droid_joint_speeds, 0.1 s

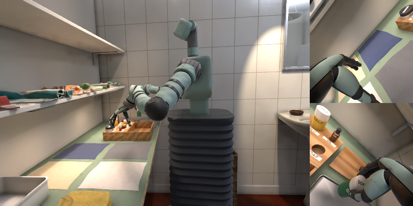R joints 14 52 -5 102 64 -82 46, 481 -410 160, 0 -1 -100, 100 -8 0, 30, tips 13 17 104, 18 59 105, 3 61 105. L joints 25 57 -36 133 61 -106 99, 399 231 183, 0 0 -100, -100 -10 0, 81, tips 13 10 103, 18 -89 104, 3 -90 105. Torso joints 343. Base. Camera 14 1196 438, 19 -97 -14, -98 -19 -4

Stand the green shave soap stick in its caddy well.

[0.37, -0.25, -0.33, -0.06, -0.14, -0.13, 0.12, 0.81, 0.000, 0.000, 0.000, 0.000, 0.000, 0.000, 0.000, 0.000, 0.000, 0.00, 0.00, 0.00, 0.00, 0.00, 0.00, 0.00, 0.00, 0.000, 0.000, 0.000, 0.000, 0.000, 0.000, 0.000, 0.000, 0.000, 0.000, 0.000, 0.000, 0.00]
